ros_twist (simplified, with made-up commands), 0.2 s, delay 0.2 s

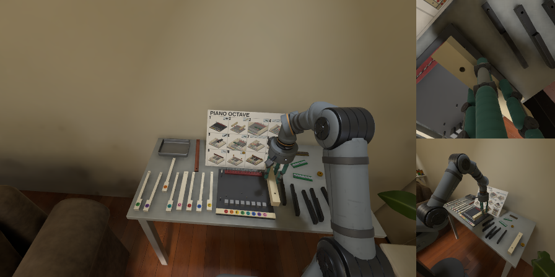R 567 -71 106, 0 -1 -100, 0 -100 1, 42. Base. Camera 23 176 799, 74 6 -67, 8 -100 0

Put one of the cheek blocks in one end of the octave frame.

twist: {linear: {x: 0.017, y: 0.011, z: -0.012}, angular: {x: 0.04, y: 0.00, z: -0.04}}
gripper: {position: 0.033}
cmd_vel: {linear: {x: 0.000, y: 0.000}, angular: {z: 0.00}}
